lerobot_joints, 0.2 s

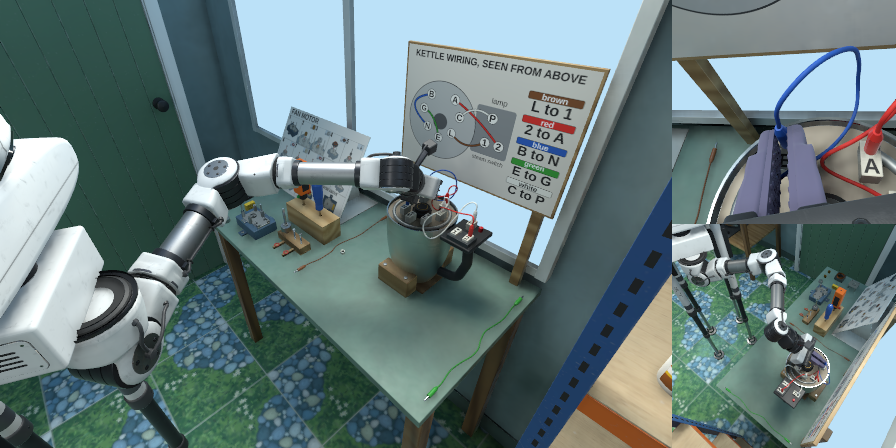R joints -61 106 88 88 126 74 106, 907 271 238, 62 54 -58, 65 -76 -1, 7. Torso joints 562. Base. Camera 503 -428 726, 19 78 -60, 96 -27 -5
{"j1.pos": -61.4, "j2.pos": 105.6, "j3.pos": 87.9, "j4.pos": 88.1, "j5.pos": 126.5, "j6.pos": 74.0, "j7.pos": 105.9, "grip.pos": 7, "t1.pos": 562.2, "forward.pos": 0.0, "left.pos": 0.0, "turn_left.pos": 0.0}

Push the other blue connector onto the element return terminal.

{"j1.pos": -61.0, "j2.pos": 104.2, "j3.pos": 88.4, "j4.pos": 87.5, "j5.pos": 126.5, "j6.pos": 74.1, "j7.pos": 106.4, "grip.pos": 0, "t1.pos": 561.0, "forward.pos": 0.3, "left.pos": 0.0, "turn_left.pos": 0.0}
